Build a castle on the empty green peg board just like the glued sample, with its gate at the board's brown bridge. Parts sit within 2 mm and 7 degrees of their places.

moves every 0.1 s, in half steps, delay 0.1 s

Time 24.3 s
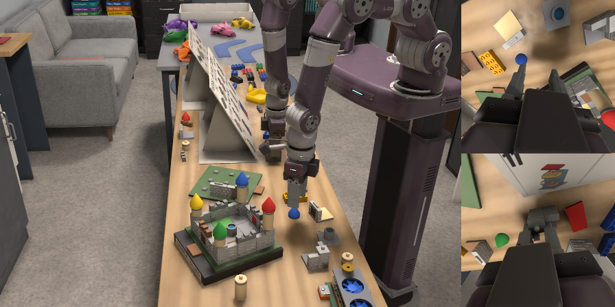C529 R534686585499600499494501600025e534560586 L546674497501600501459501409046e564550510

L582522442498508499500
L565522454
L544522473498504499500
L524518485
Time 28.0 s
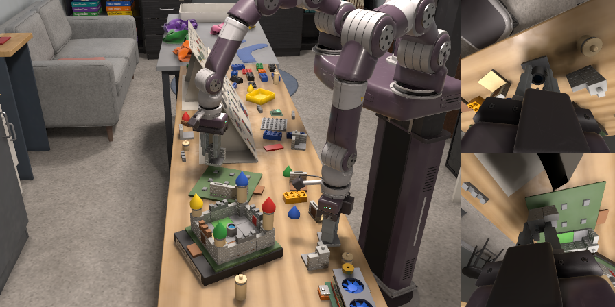C529 R484675561500600500595500470025e521563586 L564691485501600501454501411025e572564493

hold
R502498501
hold
R502500501
R503510502
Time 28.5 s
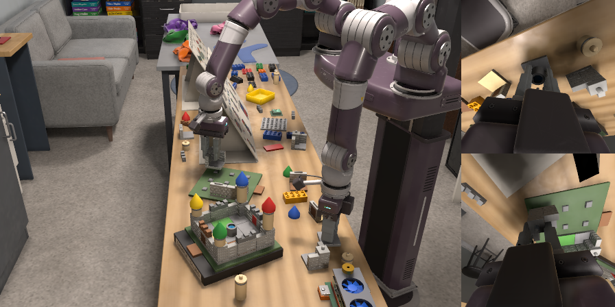C529 R484676561499600500596501470025e521565586 L564690485501600501454501411025e572564493

R505518504503500500500
R503520502
R502518501
R503512502
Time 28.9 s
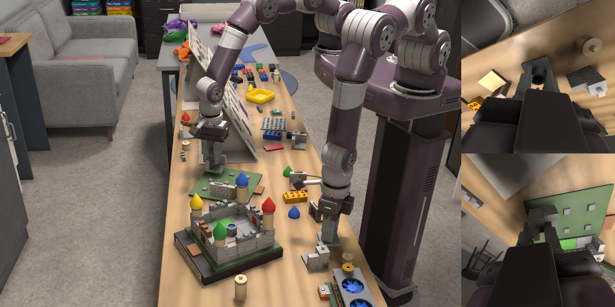C529 R485680561500600501596501470025e521568585 L564691485501600501454501411025e572564493

R503506502
R502506501
R500508503
R500506503
